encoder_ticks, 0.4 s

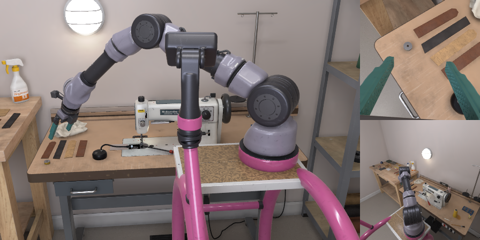R joints -56 63 9 71 141 -21 50, 655 626 155, 36 41 -84, 78 -63 3, 80. Camera -789 278 822, 91 -9 -40, -10 -100 0
1410,2760,2146,2860,3653,1811,2622,80

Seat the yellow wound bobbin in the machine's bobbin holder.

1401,2912,2202,2645,3639,1745,2637,80
